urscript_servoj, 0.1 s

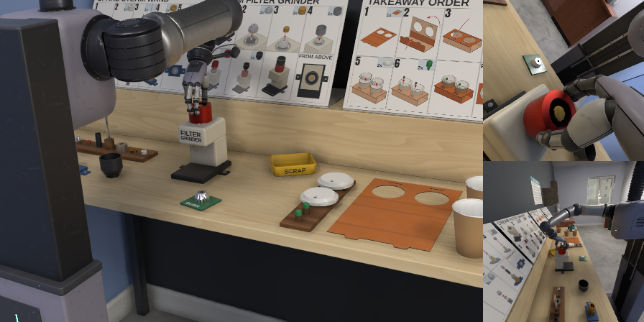R joints 97 8 65 59 131 103 35, 475 -16 173, 0 1 -100, -98 -19 -1, 52, tips 14 8 105, 20 73 105, 4 72 105, -9 36 47. Torso joints 828. Base. Camera -827 -889 603, 81 47 -35, 49 -87 -5
servoj([1.6993, 0.1420, 1.1272, 1.0277, 2.2792, 1.8061, 0.6043])
rq_move(90)
set_thumb([0.014, 0.008, 0.105])
set_index([0.020, 0.073, 0.105])
set_middle([0.004, 0.072, 0.105])
set_ring([-0.009, 0.036, 0.047])
set_torso([0.828])
set_base([0.000, 0.000, 0.0000])

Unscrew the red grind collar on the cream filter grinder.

servoj([1.7859, 0.0445, 1.0272, 1.1538, 2.0693, 1.8341, 0.0898])
rq_move(137)
set_thumb([0.015, 0.042, 0.096])
set_index([0.018, 0.056, 0.104])
set_middle([0.005, 0.055, 0.101])
set_ring([-0.009, 0.037, 0.047])
set_base([0.000, 0.000, 0.0002])
